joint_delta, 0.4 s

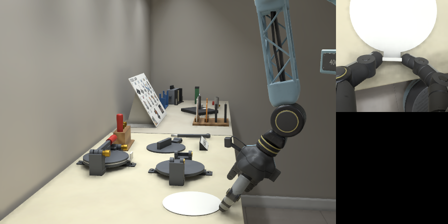R joints -8 64 11 121 57 -43 87, 624 57 925, 40 -35 -85, -67 -74 -1, 29, tips 0 -27 176, 30 125 157, 0 25 178, -30 124 157. Torso joints 792. Camera 1141 933 1345, -36 -92 -17, -93 36 0

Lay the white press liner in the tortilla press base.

R501495500504501501499481t500535483i500488509m500451471r500489508
